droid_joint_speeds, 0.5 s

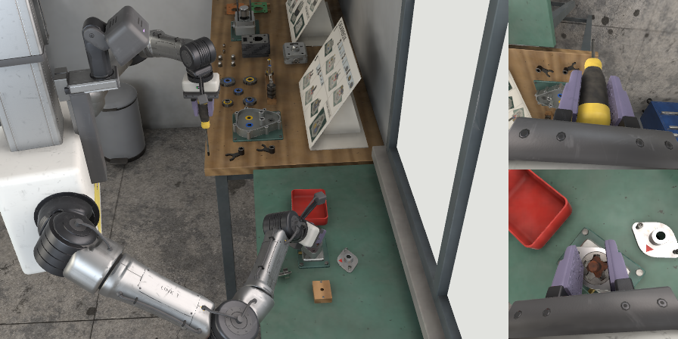R joints 56 26 -72 93 35 -51 -146, 620 -27 67, 61 43 -67, 58 -81 0, 30. L joints 91 66 -73 127 101 -103 136, 391 300 290, 0 -1 -100, -96 27 0, 29. Torso joints 360. Base. Camera 249 -1225 1280, 14 77 -62, 98 -21 -4

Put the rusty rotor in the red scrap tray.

[0.00, 0.00, 0.00, 0.00, 0.00, 0.00, 0.00, 1.00, 0.00, 0.00, 0.00, 0.00, 0.00, 0.00, 0.00, 1.00, 0.000, 0.000, 0.000, 0.000]
